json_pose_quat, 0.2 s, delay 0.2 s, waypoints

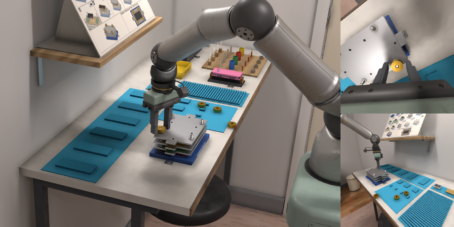R 548 -25 80, 0 0 -100, 42 91 1, 42. Camera 67 1387 839, 28 -86 -43, -94 -33 5
{"arm": {"position": [0.548, -0.025, 0.080], "rotation": [0.002, 0.217, 0.976, 0.002], "gripper": 0.042}}

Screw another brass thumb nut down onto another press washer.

{"arm": {"position": [0.548, -0.025, 0.090], "rotation": [0.002, 0.162, 0.987, 0.003]}}
